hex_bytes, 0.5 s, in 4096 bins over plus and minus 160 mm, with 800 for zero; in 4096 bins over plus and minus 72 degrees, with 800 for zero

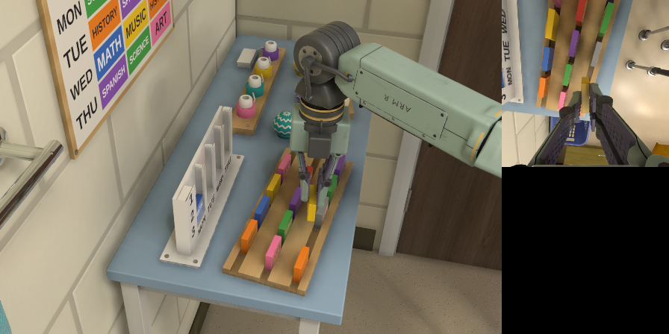R 108 631 733, 0 100 0, 100 0 -9, 11. Base. Camera 757, 1 62 78, 100 -1 0

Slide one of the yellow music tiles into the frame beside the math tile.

8F25CB6138087FE22FFF8800800800
